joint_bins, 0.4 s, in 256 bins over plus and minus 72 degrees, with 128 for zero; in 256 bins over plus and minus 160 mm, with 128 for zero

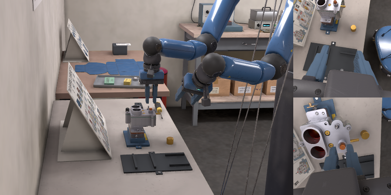R joints -15 25 76 0 -102 124, 571 -85 178, 0 0 -100, -94 33 0, 18. L joints 12 23 82 47 -110 -109, 560 165 255, 0 -71 -71, -93 26 -26, 50. Torso joints 840. Base. Camera 1401 1511 746, -43 -85 -30, -89 45 2

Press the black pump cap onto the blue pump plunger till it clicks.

132 122 134 128 127 124 94 128 128 128 128 128 128 136 128 128 128 128
